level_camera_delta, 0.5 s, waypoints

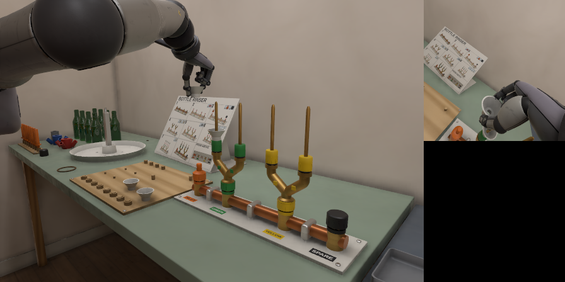R -42 21 743, -13 94 32, 72 -14 68, 17, tips 13 18 104, 13 57 105, 5 38 53, -9 36 47. Base. Camera 318, 0 20 98, 100 1 0

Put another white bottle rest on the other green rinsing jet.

R603491435500515500485t500509499i501491498m500500500r500500500 B500500500
